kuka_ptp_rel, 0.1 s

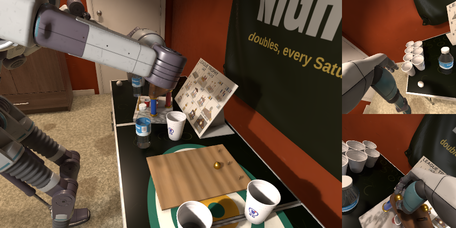R joints 92 5 -92 102 31 -86 84, 588 281 177, 0 2 -100, 97 25 1, 15, tips 14 39 152, 35 74 154, 9 77 154. L joints -15 31 62 143 48 -90 22, 314 581 284, 2 2 -100, -87 -50 -3, 119, tips 21 14 152, 30 -130 154, 6 -130 154. Torso joints 476. Base. Camera 332 -846 624, 26 81 -52, 96 -28 5

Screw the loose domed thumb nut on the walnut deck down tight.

R: PTP_REL {A1 -0.78, A2 -1.13, A3 0.67, A4 -1.06, A5 -0.40, A6 -3.22, A7 2.95}
R: GRIP(0.5)
L: PTP_REL {A1 -0.01, A2 0.00, A3 -0.01, A4 0.05, A5 -0.02, A6 -0.02, A7 0.03}
